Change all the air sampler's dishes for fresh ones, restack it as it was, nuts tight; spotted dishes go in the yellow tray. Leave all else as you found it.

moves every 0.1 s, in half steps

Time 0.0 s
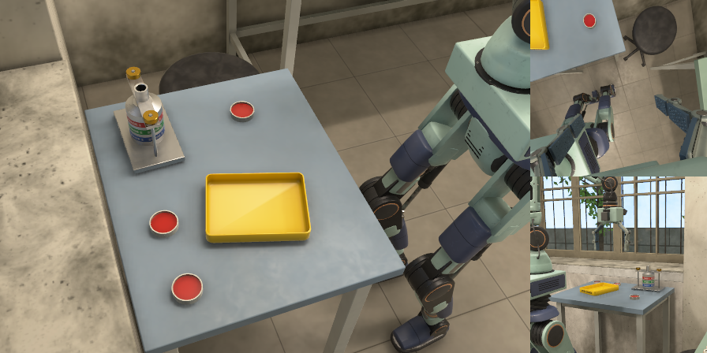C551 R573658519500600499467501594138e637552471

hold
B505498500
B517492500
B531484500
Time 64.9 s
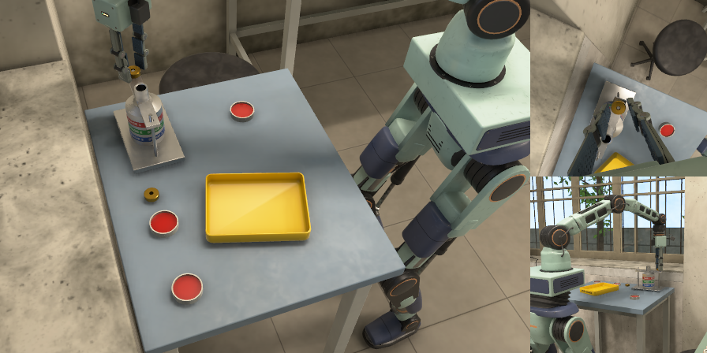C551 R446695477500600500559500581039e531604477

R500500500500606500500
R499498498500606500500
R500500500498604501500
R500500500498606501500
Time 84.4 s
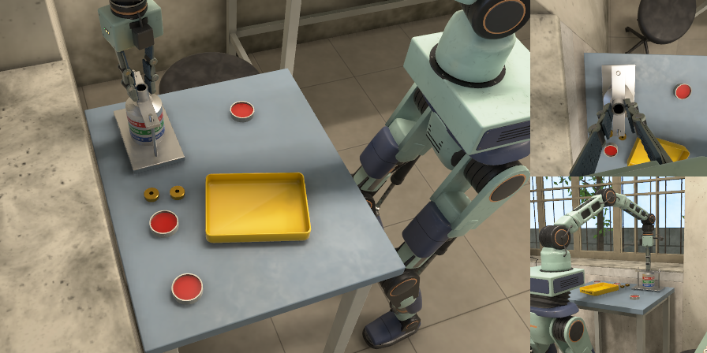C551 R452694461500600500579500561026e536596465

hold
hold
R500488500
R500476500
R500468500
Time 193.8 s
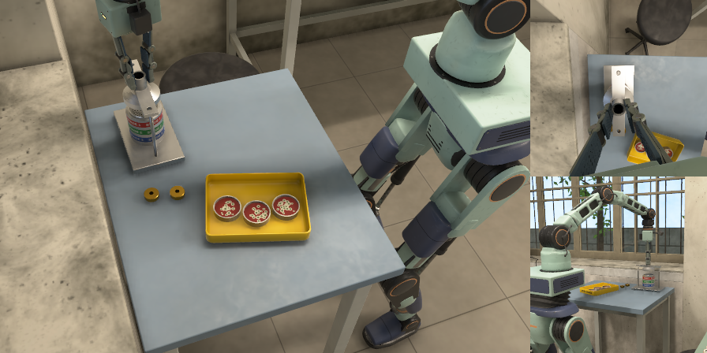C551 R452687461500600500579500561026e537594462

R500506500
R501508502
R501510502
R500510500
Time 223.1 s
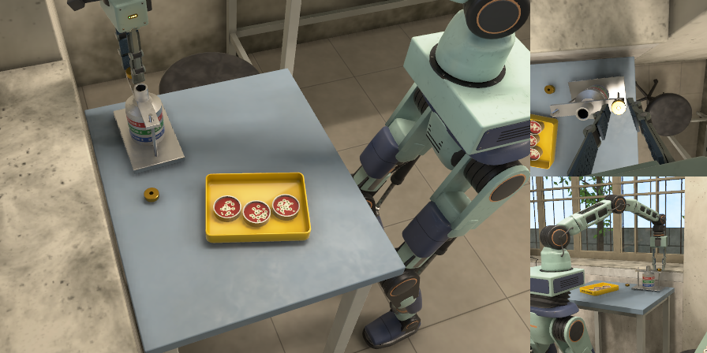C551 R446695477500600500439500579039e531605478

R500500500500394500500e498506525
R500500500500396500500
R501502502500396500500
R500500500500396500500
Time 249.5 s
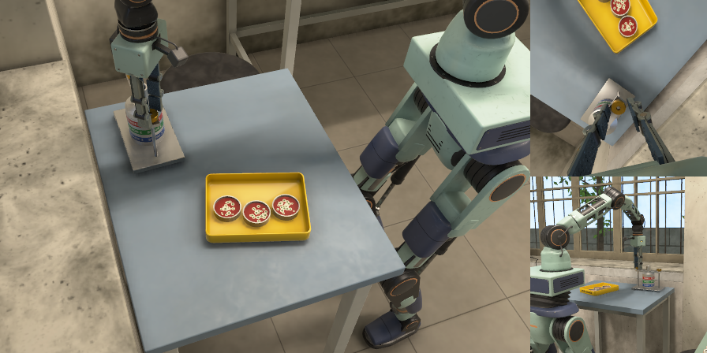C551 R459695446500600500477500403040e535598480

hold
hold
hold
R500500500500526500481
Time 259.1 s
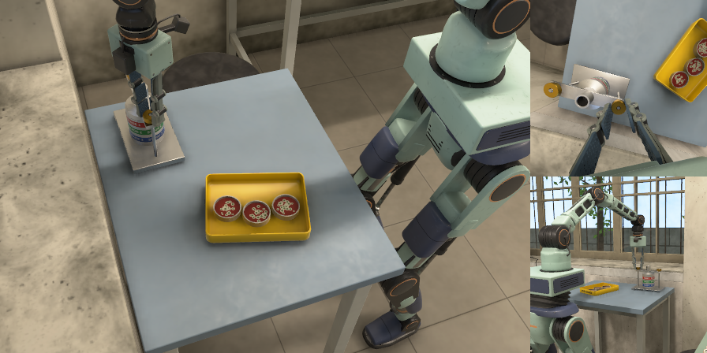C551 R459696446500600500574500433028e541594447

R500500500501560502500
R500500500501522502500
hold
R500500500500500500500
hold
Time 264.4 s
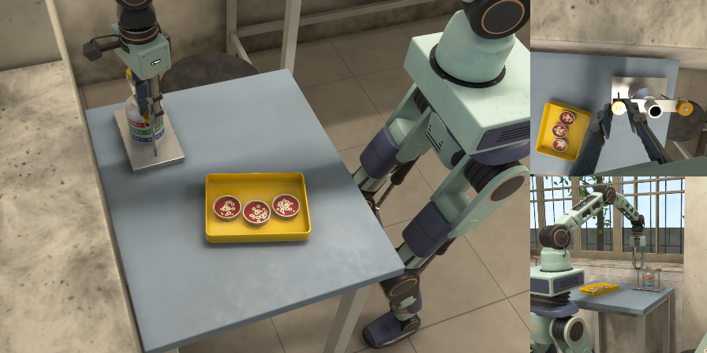C551 R459696446500600500445500583028e538593466

R500500500500604500500
R500500500500608500500
R500500500500606500500
R500500500500604500500
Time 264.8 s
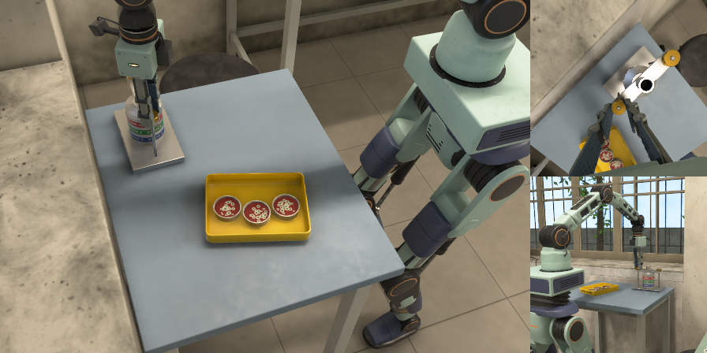C551 R459696446500600500521500598028e539592461

R500500500500606500500
R500500500498606501500
R500500500498606501500
R500500500498604501500
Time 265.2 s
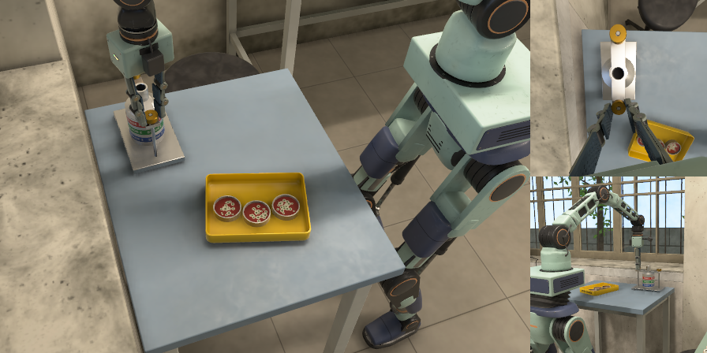C551 R459696446500600500585500552028e539593455

R500500500500604500500
R500500500500606500500
R500500500500606500500
R500500500501606502500
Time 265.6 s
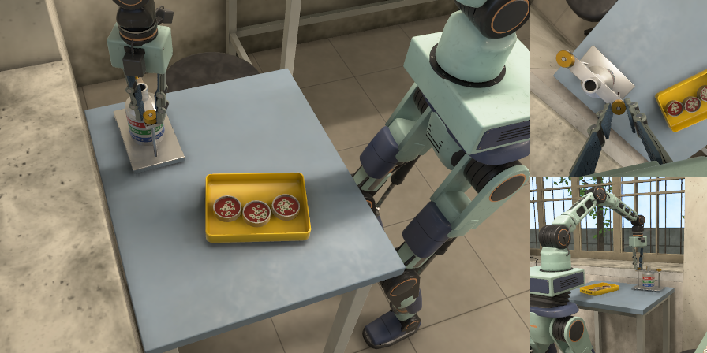C551 R459696446500600500597500476028e540594450

R500500500501606502500
R500500500500598500500
R500500500500560500500
hold
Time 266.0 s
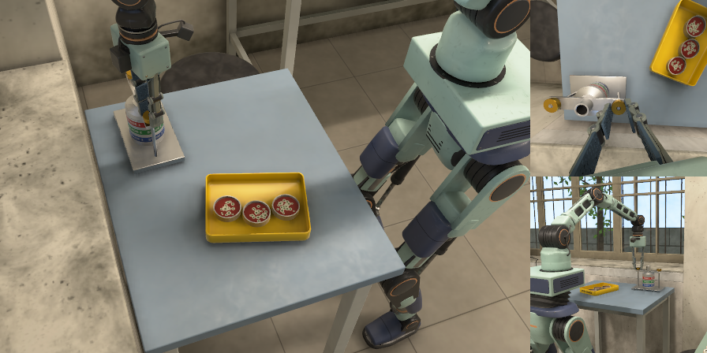C551 R459696446500600500562500421028e541595445

R500500500501502502500
hold
hold
R500500500500476500511
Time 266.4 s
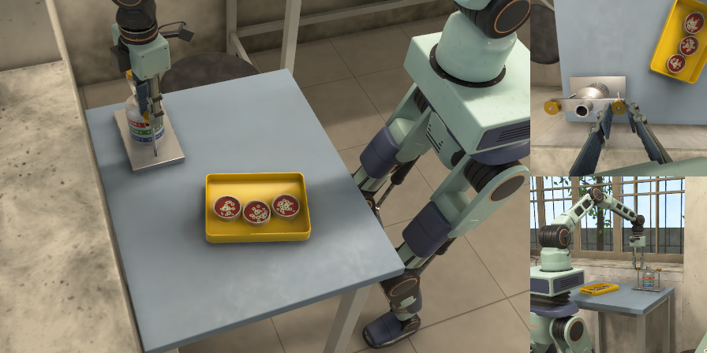C551 R459696446500600500563500422028e541595445

R500500500500446500500
R500500500501420502500
R500500500501404502500
R500500500500398500500
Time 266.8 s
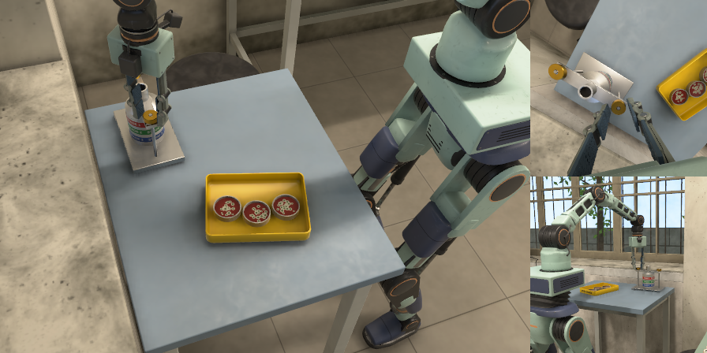C551 R459696446500600500597500474039e541593449

R500500500502396499500
R500500500502396499500
R500500500500394500500
R498500501500394500500e495496534
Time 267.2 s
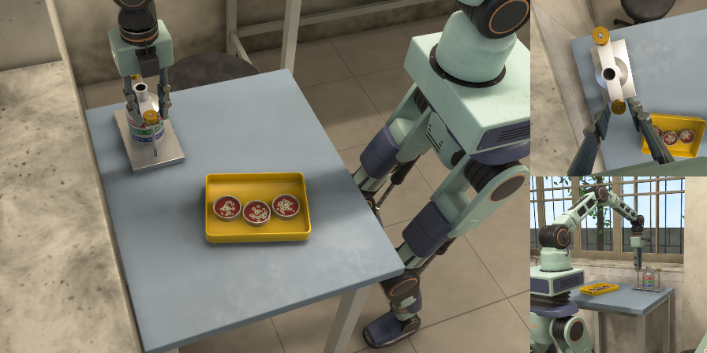C551 R459696446500600500586500551039e540592454

R500500500500394500500
R500500500500396500500
R500500500502394499500
R500500500502396499500
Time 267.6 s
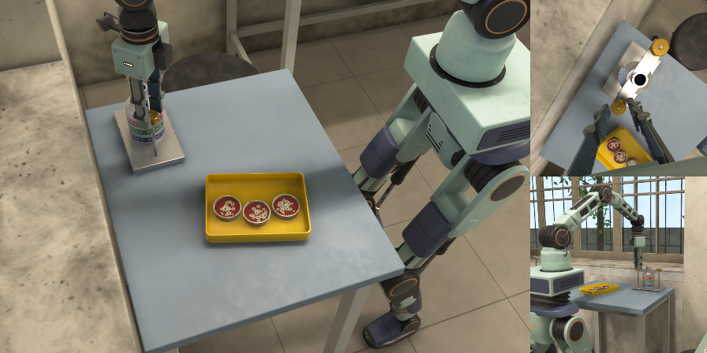C551 R459696446500600500523500597039e539592460

R500500500502396499500
R500500500500394500500
R500500500500394500500
R501502502502394499500
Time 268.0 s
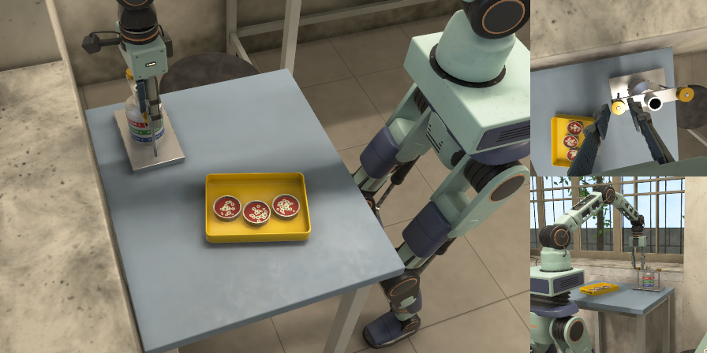C551 R459696446500600500446500584039e538592465

R500502500502394499500
R500500500500396500500
R500498500500396500500
R502500499502396499500
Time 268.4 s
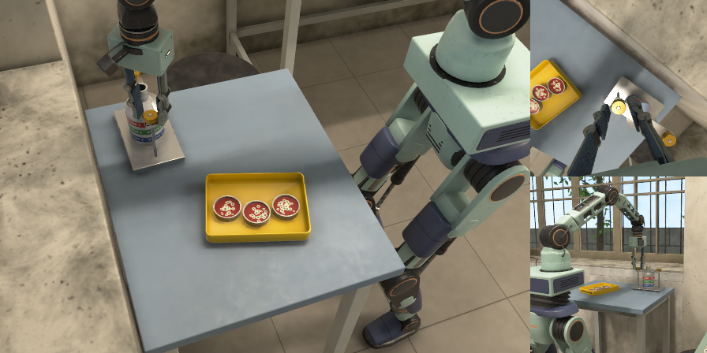C551 R459696446500600500402500520039e537594471

R500500500502396499500
R500500500500396500500
R500500500500396500500
R500502500500394500500e492514531
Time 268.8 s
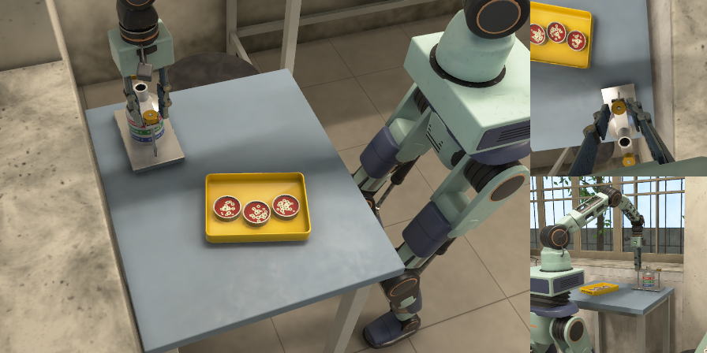C551 R459696445500600500417500444039e536595475

R500500500500394500500
R500500500500394500500
R502500499502402499500
R500500500502438499500
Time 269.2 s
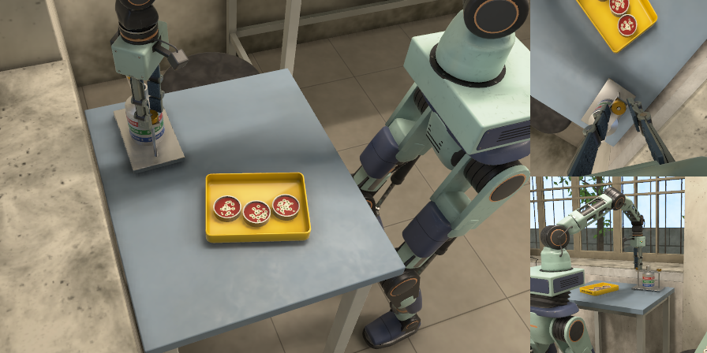C551 R459696445500600500476500403039e535598481

hold
hold
hold
R500500500498526501481
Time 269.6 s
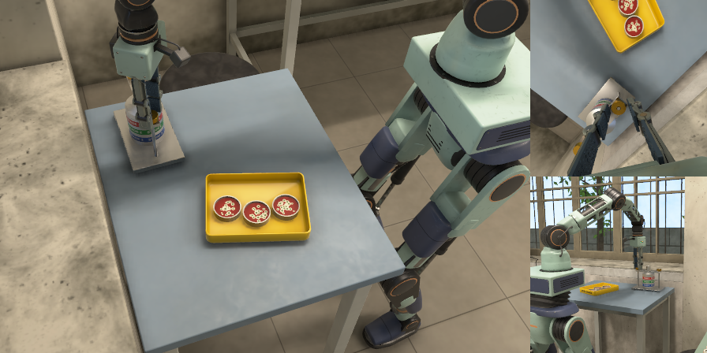C551 R459696445500600500477500403039e534599481

R500500500498554501500
R500500500500578500500
R500500500500596500500
R500500500500604500500
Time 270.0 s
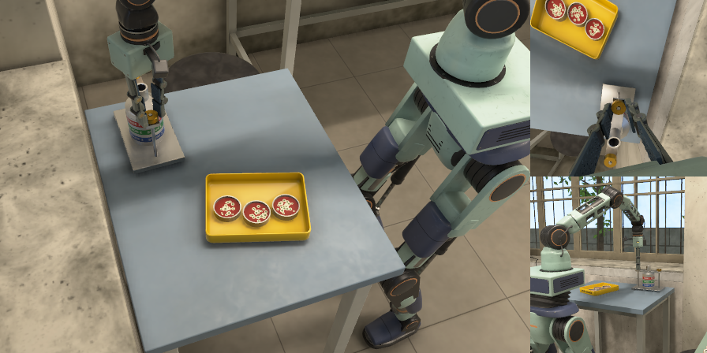C551 R459696446500600500424500435028e535597478

R500500500500604500500
R500500500500606500500
R500500500500606500500
R500500500500604500500
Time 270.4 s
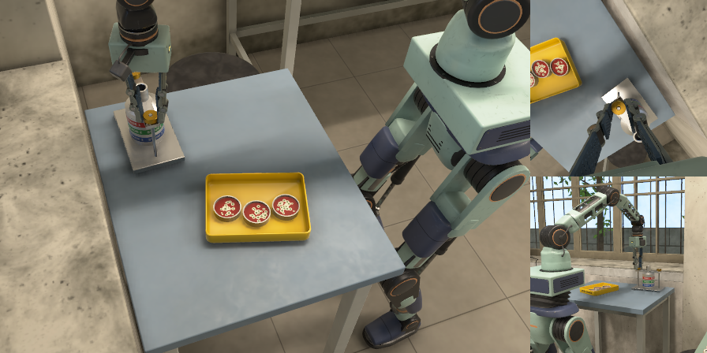C551 R459696446500600500400500509028e536595472

R500500500498604501500
R500500500498606501500
R500500500500606500500e503496482
R500500500500606500500
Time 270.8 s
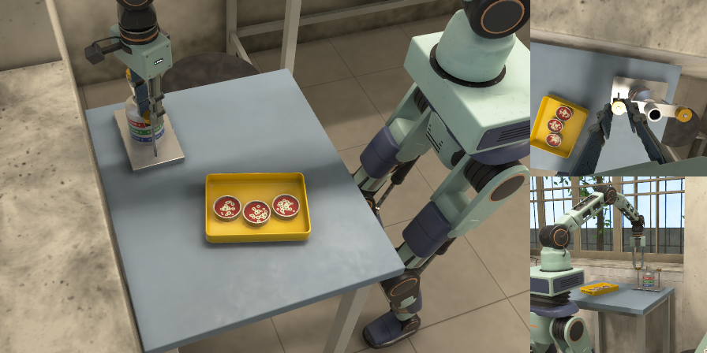C551 R459696446500600500437500578028e537593468

R500500500500606500500
R500500500500604500500
R500500500500604500500
R500500500498604501500
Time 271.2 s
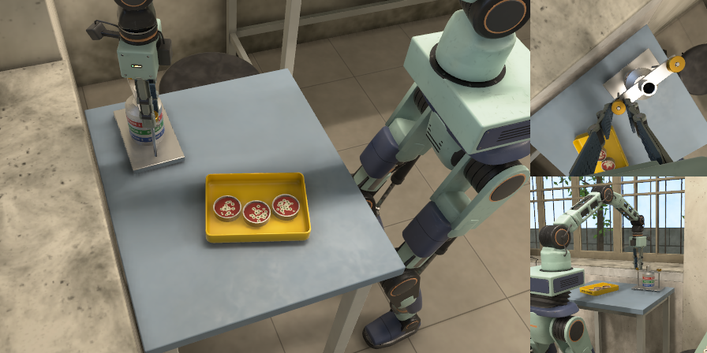C551 R459696446500600500511500599028e538592462

R500500500498606501500
R500500500498606501500
R500500500500606500500
R500500500498606501500
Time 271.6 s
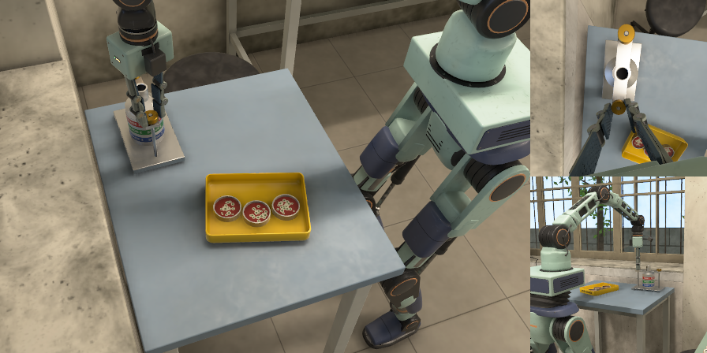C551 R459696446500600500579500561028e539592457

R500500500498602501500
R500500500500578500500
R500500500500550500500
R500500500500486500500
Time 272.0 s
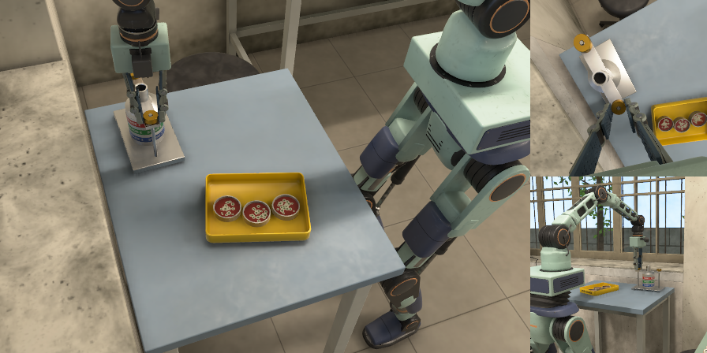C551 R459696446500600500598500519028e540593453

hold
hold
hold
hold
R500500500500512500500
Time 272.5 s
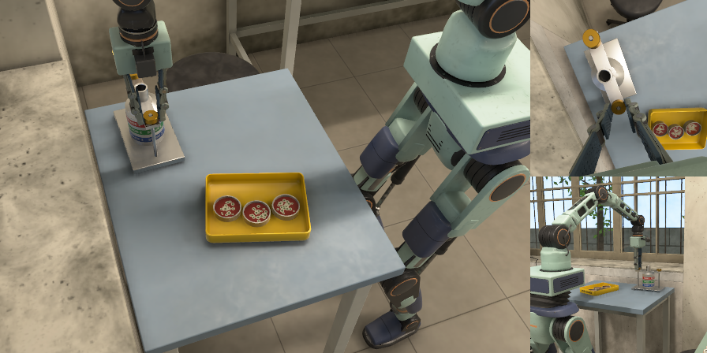C551 R459696446500600500595500530028e540593454

R500500500500526500500
R500500500500534500500
R500500500500532500500
R500500500500520500500
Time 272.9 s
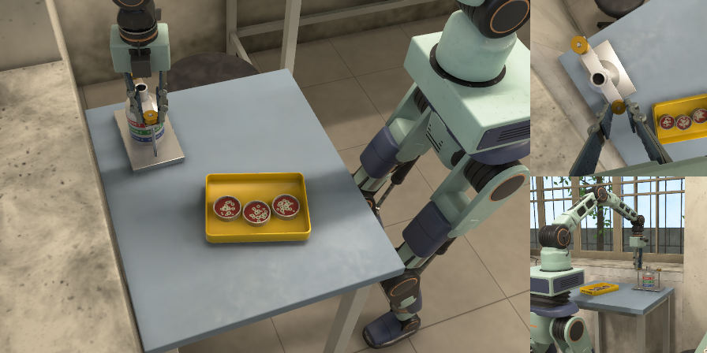C551 R459696446500600500599500511028e540593452

hold
R500500500500504500500
hold
R500500500500502500517
